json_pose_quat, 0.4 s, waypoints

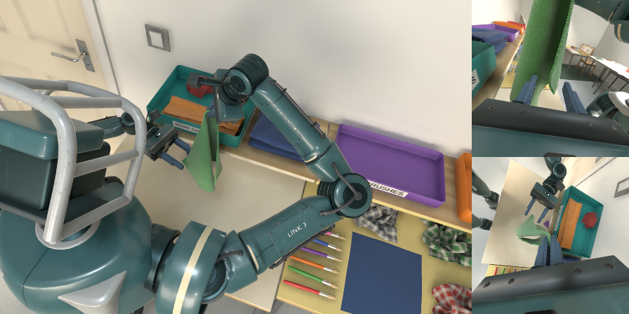R 419 -99 576, 24 44 -87, 78 45 44, 3. L 405 -24 360, -23 -96 -13, -97 23 0, 51. Base. Camera -127 -306 1167, 59 14 -80, 33 -94 7
{"right": {"position": [0.419, -0.099, 0.576], "rotation": [0.000, 0.459, 0.850, 0.256], "gripper": 0.003}, "left": {"position": [0.405, -0.024, 0.360], "rotation": [0.520, 0.466, -0.589, 0.408], "gripper": 0.051}, "base": [0.000, 0.000, 0.000]}

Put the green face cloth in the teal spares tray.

{"right": {"position": [0.418, -0.098, 0.576], "rotation": [0.003, 0.461, 0.849, 0.257], "gripper": 0.006}, "left": {"position": [0.405, -0.024, 0.358], "rotation": [0.519, 0.468, -0.587, 0.409], "gripper": 0.043}}
